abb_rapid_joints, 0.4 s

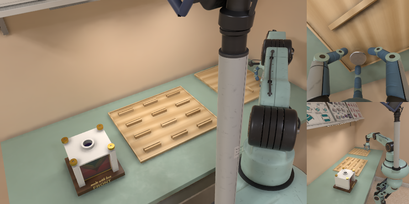R joints 50 72 35 6 68 6, 425 -546 37, 0 0 -100, 52 -86 0, 57, tips 0 -36 147, 32 18 146, -32 18 146. Torso joints 273. Base. Camera -342 540 876, 69 -36 -62, -49 -87 -4
MoveAbsJ [50.2,72.2,34.8,6.5,67.9,6.4], vmax, fine, tool0;
g_MoveTo 57.1;
Set_thumb [0.0,-36.4,146.6];
Set_index [32.1,17.9,146.3];
Set_middle [-31.5,18.5,146.3];
Set_torso [273.1];
Set_base [0.0,0.0,0.0];

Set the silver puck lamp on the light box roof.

MoveAbsJ [50.2,72.3,34.8,6.5,67.7,6.4], vmax, fine, tool0;
g_MoveTo 49.0;
Set_thumb [0.0,-31.4,146.6];
Set_index [28.1,15.9,146.3];
Set_middle [-27.5,16.5,146.3];
